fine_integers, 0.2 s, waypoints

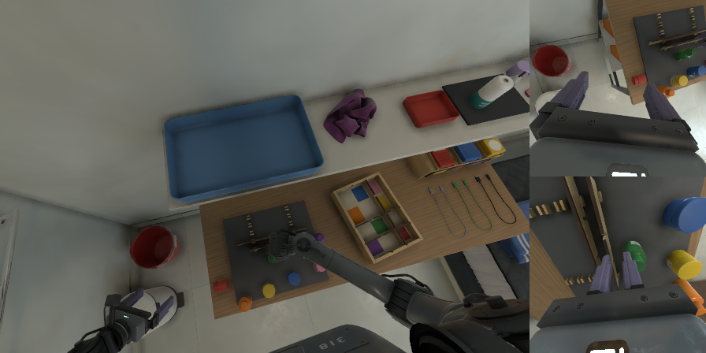R 247 -79 107, 0 0 -100, -100 6 0, 21. L 213 335 281, 38 -32 -87, -48 -87 12, 94. Base. Head -17 69. Camera 213 -16 1036, 35 -11 -93, -29 -96 0
24749,-7924,10671,21560,-22802,34,2071,21262,33466,28083,27493,-6594,6767,9400,0,0,0,-2970,12000

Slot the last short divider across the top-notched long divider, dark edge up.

25160,-7947,10171,21573,-22807,23,2071,21272,33478,28088,27493,-6598,6769,9400,-2,5,0,-2954,12000
